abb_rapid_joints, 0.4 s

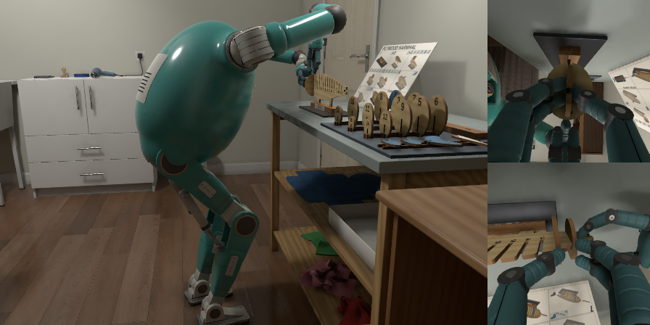R joints 134 27 -73 71 103 -89 -3, 520 120 964, 4 16 -99, 22 96 17, 11, tips 0 -13 144, 12 16 147, -12 15 146. L joints 104 79 -79 84 -20 71 -3, 531 161 904, -20 -86 -47, 97 -23 1, 0, tips 0 9 145, 12 -8 146, -12 -8 146. Torso joints 347. Base. Camera -442 -1494 1017, 35 90 -24, 93 -37 -1
T_ROB_R: MoveAbsJ [134.4,27.3,-72.9,70.6,103.4,-89.4,-2.6], vmax, fine, tool0;
T_ROB_R: g_MoveTo 11.5;
T_ROB_R: Set_thumb [0.0,-13.0,143.6];
T_ROB_R: Set_index [11.5,15.7,146.5];
T_ROB_R: Set_middle [-11.5,15.5,146.4];
T_ROB_L: MoveAbsJ [103.6,78.6,-79.2,83.9,-19.7,71.2,-2.7], vmax, fine, tool0;
T_ROB_L: g_MoveTo 0.0;
T_ROB_L: Set_thumb [0.0,8.9,144.8];
T_ROB_L: Set_index [11.5,-8.3,146.1];
T_ROB_L: Set_middle [-11.5,-8.1,146.1];
Set_torso [346.8];
Set_base [0.0,0.0,0.0];

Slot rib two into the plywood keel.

T_ROB_R: MoveAbsJ [135.0,28.0,-72.6,71.1,103.6,-90.0,0.0], vmax, fine, tool0;
T_ROB_R: g_MoveTo 21.1;
T_ROB_R: Set_thumb [0.0,-23.0,147.6];
T_ROB_R: Set_index [11.5,15.4,146.5];
T_ROB_R: Set_middle [-11.5,15.6,146.4];
T_ROB_L: MoveAbsJ [103.7,78.6,-79.1,84.0,-19.7,71.3,-2.6], vmax, fine, tool0;
T_ROB_L: Set_thumb [0.0,-10.2,134.7];
T_ROB_L: Set_index [11.5,7.6,138.7];
T_ROB_L: Set_middle [-11.5,8.6,138.1];
